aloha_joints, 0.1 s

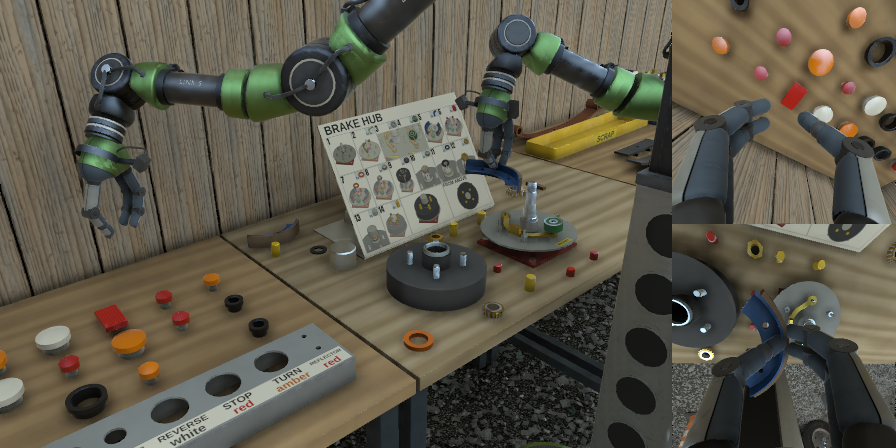R joints -40 -14 130 27 -100 125, 287 -14 207, 4 -16 -99, 22 -96 17, 0, tips 0 -6 143, 12 9 146, -12 9 146. L joints 37 41 53 -39 -87 -100, 541 661 202, 0 0 -100, -47 88 0, 30, tips 0 24 145, 12 -23 147, -12 -23 147. Torso joints 804. Base. Camera -429 914 618, 73 -54 -43, -61 -79 -5
[0.654, 0.719, 0.926, -0.687, -1.523, -1.740, 0.24, 0.000, 0.024, 0.145, 0.012, -0.023, 0.147, -0.012, -0.023, 0.147, -0.690, -0.237, 2.264, 0.474, -1.740, 2.183, 0.00, 0.000, -0.006, 0.143, 0.012, 0.009, 0.146, -0.012, 0.009, 0.146, 0.804, 0.000, 0.000, 0.000]

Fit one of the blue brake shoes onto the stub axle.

[0.654, 0.719, 0.926, -0.687, -1.522, -1.740, 0.24, 0.000, 0.023, 0.145, 0.012, -0.023, 0.147, -0.012, -0.023, 0.147, -0.453, -0.361, 2.370, 0.537, -1.834, 1.990, 0.00, 0.000, 0.022, 0.124, 0.012, -0.017, 0.131, -0.012, -0.017, 0.131, 0.805, 0.000, 0.000, 0.000]
